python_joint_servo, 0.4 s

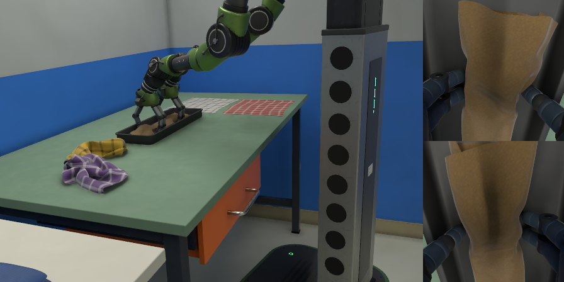R joints -25 29 42 -13 -32 -161, 627 14 821, 0 -1 -100, -97 -24 0, 65, tips 0 -42 146, 12 41 147, -12 41 147. L joints -9 12 68 -21 -44 -147, 590 170 823, 0 0 -100, 97 24 0, 64, tips 0 41 145, 12 -40 147, -12 -40 147. Torso joints 762. Base. Camera -498 1246 1204, 57 -77 -28, -81 -58 -5
right.servo_j([-0.430, 0.499, 0.740, -0.233, -0.562, -2.804])
right.gripper.move(0.065)
right.move_thumb(0.000, -0.042, 0.146)
right.move_index(0.012, 0.041, 0.147)
right.move_middle(-0.012, 0.041, 0.147)
left.servo_j([-0.156, 0.208, 1.187, -0.369, -0.772, -2.564])
left.gripper.move(0.064)
left.move_thumb(0.000, 0.041, 0.145)
left.move_index(0.012, -0.040, 0.147)
left.move_middle(-0.012, -0.040, 0.147)
torso.move(0.762)
base.move(0.000, 0.000, 0.000)

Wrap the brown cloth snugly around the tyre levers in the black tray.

right.servo_j([-0.415, 0.438, 0.953, -0.228, -0.717, -2.799])
right.gripper.move(0.066)
right.move_thumb(0.000, -0.043, 0.146)
right.move_index(0.012, 0.041, 0.146)
right.move_middle(-0.012, 0.040, 0.147)
left.servo_j([-0.136, 0.172, 1.341, -0.335, -0.885, -2.612])
left.move_thumb(0.000, 0.042, 0.146)
left.move_index(0.012, -0.041, 0.147)
